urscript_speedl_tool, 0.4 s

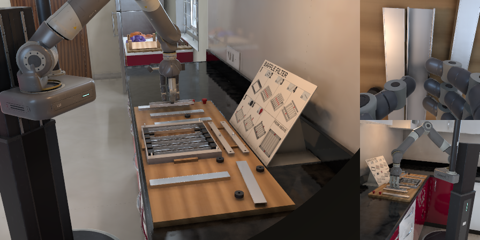R -53 497 1589, 0 100 0, -16 0 99, 10, tips 0 -18 176, 30 16 178, 0 16 178, -30 15 179. Base. Camera 586, -1 36 93, 100 3 0

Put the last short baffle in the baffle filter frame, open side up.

speedl(in_tool([0.019, -0.202, -0.057, -0.01, 0.02, 0.00]), a=5)
rq_move(255)
set_thumb([0.000, 0.000, 0.000])
set_index([0.000, 0.000, 0.000])
set_middle([0.000, 0.000, 0.000])
set_ring([0.000, 0.000, 0.000])
set_base([0.000, 0.000, 0.000])
